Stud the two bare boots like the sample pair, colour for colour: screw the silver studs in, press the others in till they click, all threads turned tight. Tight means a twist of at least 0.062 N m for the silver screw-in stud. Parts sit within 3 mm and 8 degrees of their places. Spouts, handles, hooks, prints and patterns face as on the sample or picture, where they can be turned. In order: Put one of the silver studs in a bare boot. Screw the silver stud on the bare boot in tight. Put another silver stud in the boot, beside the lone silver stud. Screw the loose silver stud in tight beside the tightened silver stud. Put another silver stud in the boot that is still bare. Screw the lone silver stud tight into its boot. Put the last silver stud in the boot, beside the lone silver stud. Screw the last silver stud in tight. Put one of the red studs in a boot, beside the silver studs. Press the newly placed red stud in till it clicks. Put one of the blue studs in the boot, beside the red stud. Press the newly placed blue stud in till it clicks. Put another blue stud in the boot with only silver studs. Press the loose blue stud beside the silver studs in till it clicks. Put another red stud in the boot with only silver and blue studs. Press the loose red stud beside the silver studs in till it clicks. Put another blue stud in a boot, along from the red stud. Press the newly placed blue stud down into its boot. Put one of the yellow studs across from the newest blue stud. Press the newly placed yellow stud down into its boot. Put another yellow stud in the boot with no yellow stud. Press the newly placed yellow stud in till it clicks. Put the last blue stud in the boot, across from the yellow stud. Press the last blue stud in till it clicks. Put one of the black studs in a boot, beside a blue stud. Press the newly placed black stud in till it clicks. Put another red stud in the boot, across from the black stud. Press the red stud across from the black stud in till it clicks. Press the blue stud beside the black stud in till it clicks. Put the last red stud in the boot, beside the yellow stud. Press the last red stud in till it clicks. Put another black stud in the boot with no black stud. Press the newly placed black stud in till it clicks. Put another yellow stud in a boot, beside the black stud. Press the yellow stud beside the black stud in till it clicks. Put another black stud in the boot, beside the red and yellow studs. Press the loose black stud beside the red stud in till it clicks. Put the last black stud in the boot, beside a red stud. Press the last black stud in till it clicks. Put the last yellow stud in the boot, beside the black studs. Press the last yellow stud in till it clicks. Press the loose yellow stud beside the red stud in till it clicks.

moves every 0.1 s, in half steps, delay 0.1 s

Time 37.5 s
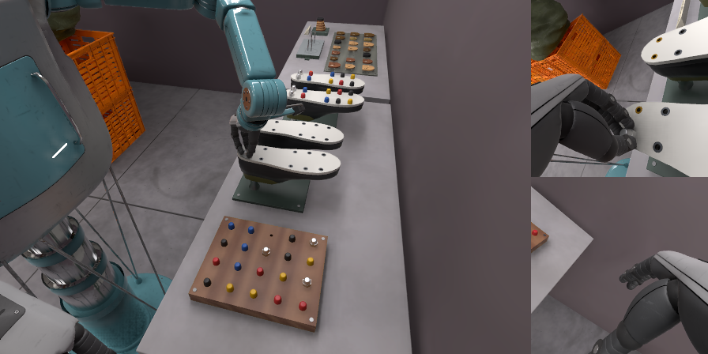C543 R451587273500600500594500466096t515488623i521606624m504606625e379579244 L486616398500600500556500417007t515465624i524443626m506442625e473534431

Lt500501500i500499500
Lt500502500i500498500m500498500
L500502500t500502500i500498500m500498500
Lt500504500i500494500m500495500
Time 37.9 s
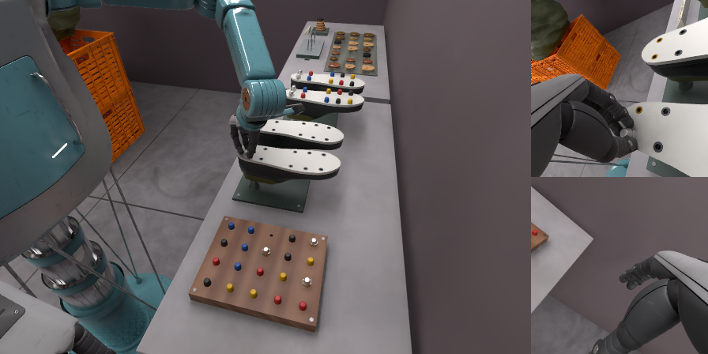C543 R451587273500600500594500466096t515488623i521606624m504606625e379579244 L486616398500600500556500417012t516467625i525441626m506440626e473534431

Li499494500
L500500500t500502500i499496500m500498500
Li499500500
L500500500500494500500
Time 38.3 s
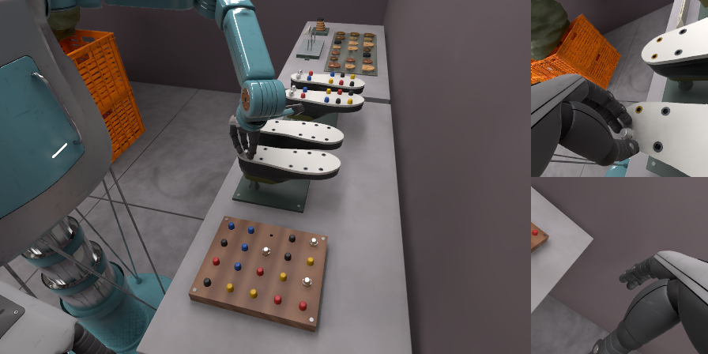C543 R451587273500600500594500466096t515488623i521606624m504606625e379579244 L486617398500600500556500417021t515471625i524435626m506435626e473534431

L500496500500464500500
L500494500500430500500e495502513
L501496503500404500500
L502498501500390500500
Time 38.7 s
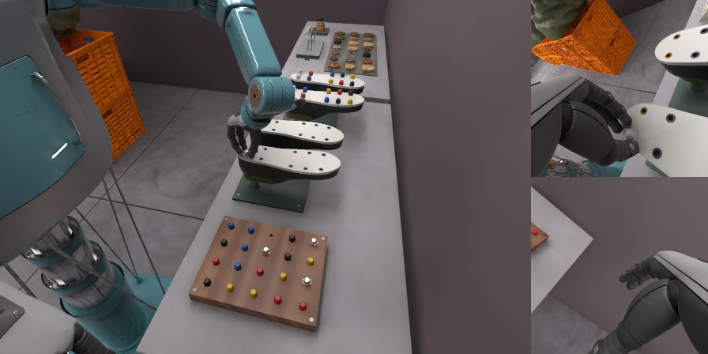C543 R451587273500600500594500466096t515488623i521606624m504606625e379579244 L486616398500600500575500434020t515471625i524436626m506436626e473535432

L499500502500384500500e478508550
L499500502500384500500
L500500500500384500500e463496569
L500500500498384499500
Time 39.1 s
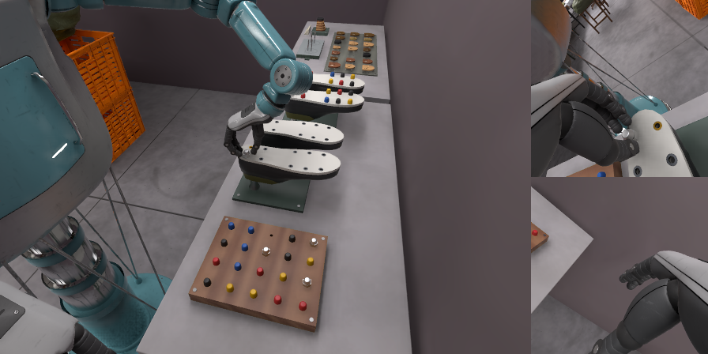C543 R451587273500600500594500466096t515488623i521606624m504606625e379579244 L486616398500600501599500511020t515471625i524436626m506436626e468536442

L499500502498384499500
L499500502498384499500e440486579
L499500502500384500500
L498500499500388500500
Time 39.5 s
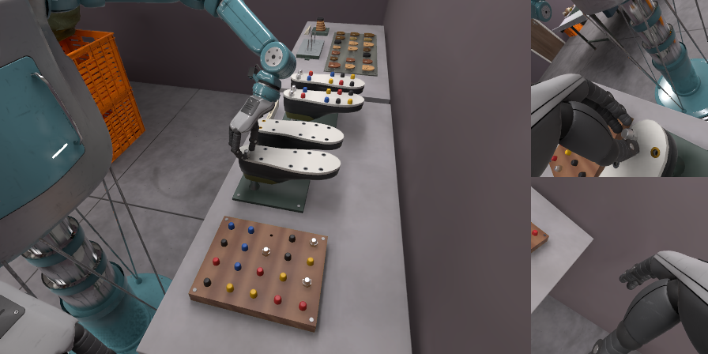C543 R451587273500600500594500466096t515488623i521606624m504606625e379579244 L486616399500600501558499582020t515471625i524436626m506436626e457534457

L497500501498406499500
L498498499498424499500
L498500499498432499500
L498500499498438499500
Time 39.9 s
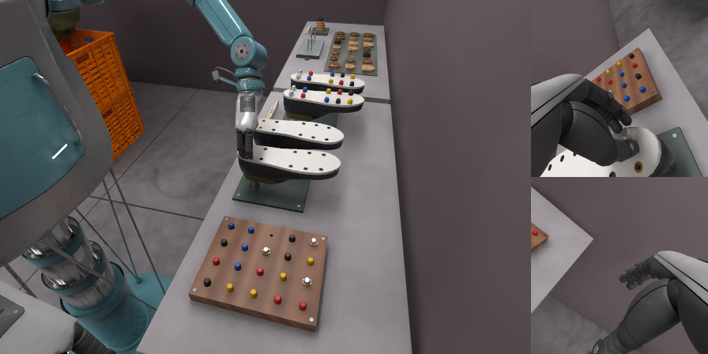C543 R451587273500600500594500466096t515488623i521606624m504606625e379579244 L486616399500600501491499600020t515471625i524436626m506436626e446532468

L498500499500444500500
L498500499499446502500
L498500499499446502500
L500500500500446500500
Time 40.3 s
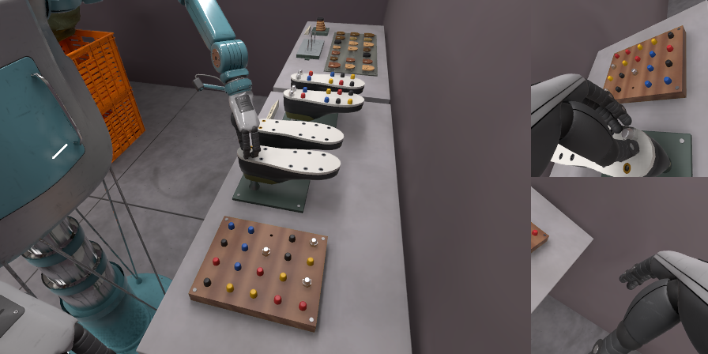C543 R451587273500600500594500466096t515488623i521606624m504606625e379579244 L486616399500600501451499587020t515471625i524436626m506436626e441531471

L500500500501442498500
L500500500501434498500
L503498499498428499500
L504498497498416499500
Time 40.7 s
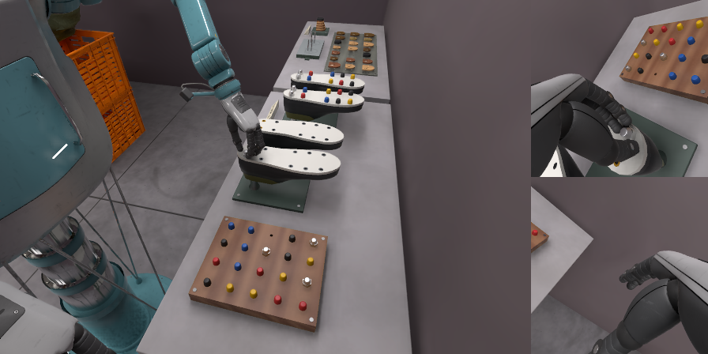C543 R451587273500600500594500466096t515488623i521606624m504606625e379579244 L486616399499600501420499560020t515471625i524436626m506436626e441532471

L503500499500398500500e552530458
L501500498500386500500
L503500499501382498500
L501502498503382499500
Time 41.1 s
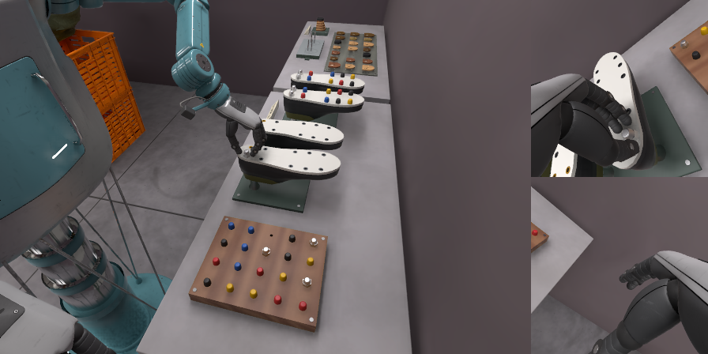C543 R451587273500600500594500466096t515488623i521606624m504606625e379579244 L486616398499600499400499494020t515471625i524436626m506436626e450538464

L500500500502382501500e558544413
L498500499502382501500
L498500499502384501500
L498504499501390503500e525528441
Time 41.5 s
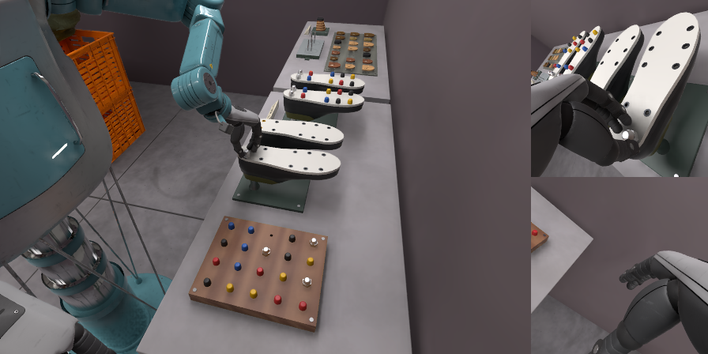C543 R451587273500600500594500466096t515488623i521606624m504606625e379579244 L487615398501600499439500421020t515471625i524436626m506436626e461548447

L500508500501402503500e523508453
L503506499500432500500e516500470
L500504500500468500500
hold
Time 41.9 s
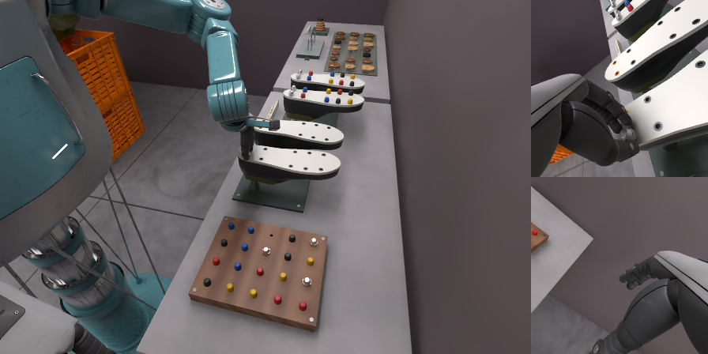C543 R451587273500600500594500466096t515488623i521606624m504606625e379579244 L486617398500600500505500400020t515471625i524436626m506436626e466551438

L500500500
hold
Lt500496500i500504500m500504500
Lt500494500i500506500m500506500
Lt500494500i500506500m500506500
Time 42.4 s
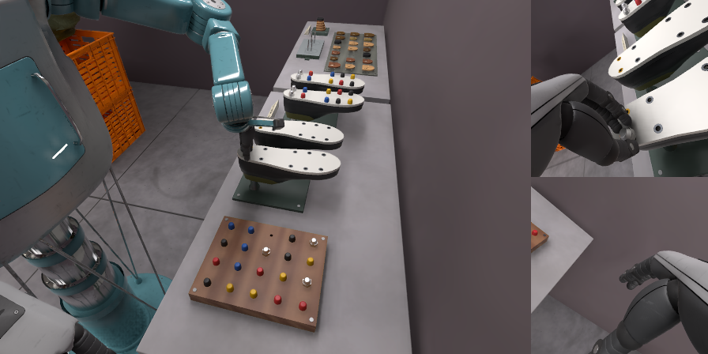C543 R451587273500600500594500466096t515488623i521606624m504606625e379579244 L486617398500600500506500400018t515470625i524437626m506436626e466551438

Lt500500499i500506500m500506500
Lt500496499i500502499m500502499
Lt501488497i499505498m500504498
Lt501480494i498507497m500507496
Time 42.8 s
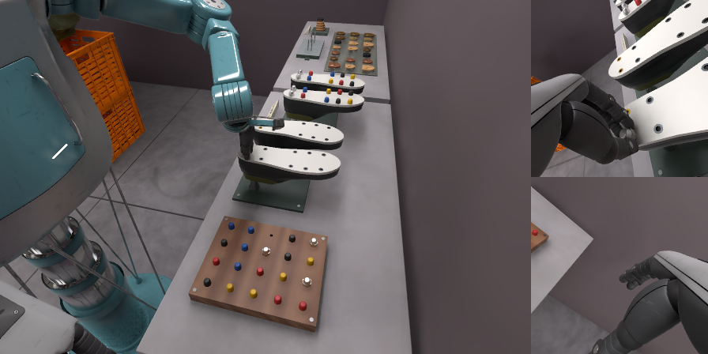C543 R451587273500600500594500466096t515488623i521606624m504606625e379579244 L486617398500600500506500400012t515469625i524442626m506442626e466551438

Lt502477492i498509496m500509495
L500500500500508500500t502479492
L498500499500538500500t501479492i498510496m499510495
L497500501500572500500
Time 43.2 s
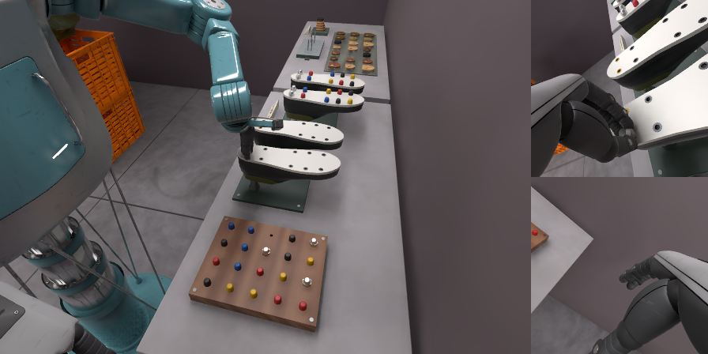C543 R451587273500600500594500466096t515488623i521606624m504606625e379579244 L487617398500600500501500400009t516466624i524442625m507441625e466551438

L499500502500596500500t501483494i499509497m499509496
L499500502500610500500t501481494i499510497m500510496e482464554
L499500502500616500500t501480493i498510497
L499500502500616500500
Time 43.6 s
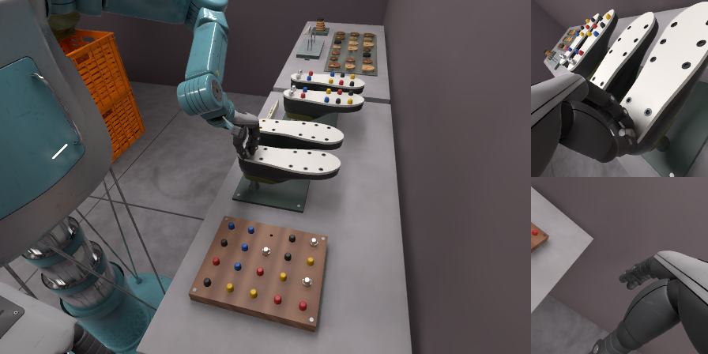C543 R451587273500600500594500466096t515488623i521606624m504606625e379579244 L486617398500600500436500424009t516466625i525443625m506442625e463547445

L499500502500616500500
L500500500500618500500e436452581
L501500498498618499500
L499500497498614499500t495482494m500504498
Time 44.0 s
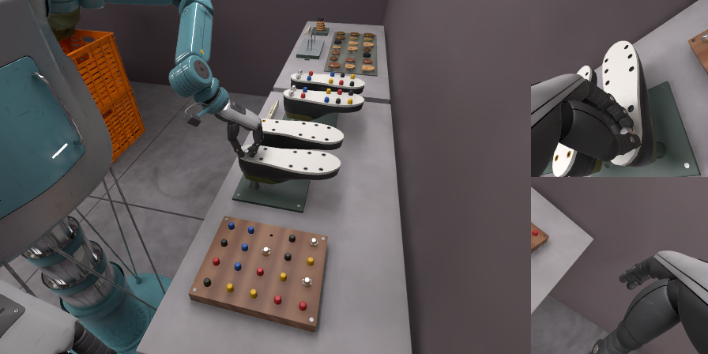C543 R451587273500600500594500466096t515488623i521606624m504606625e379579244 L486617399499600500400499497008t521465625i524441626m506445625e452538461

L497500496500600500500t491486495i498510496m500501499
L498500495500584500500t488488495i498511496
L497500494499576502500t486486495i498513495m501500500
L497500494499566502500t484485494i498515494
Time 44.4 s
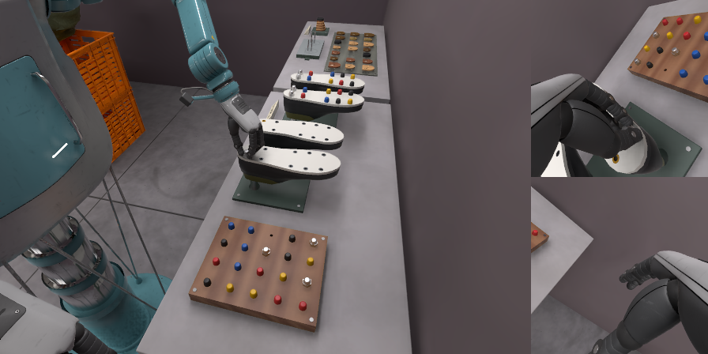C543 R451587273500600500594500466096t515488623i521606624m504606625e379579244 L487617399500600501420500560002t527461623i523440626m505449622e442532471

L497500494499556502500i498516494m501498501
L494502494499552502500t482486494i498517494m501496502e515488492
L494502494500550500500i498515494e519486490
L495502497500550500500t481486494i497518493e517496489
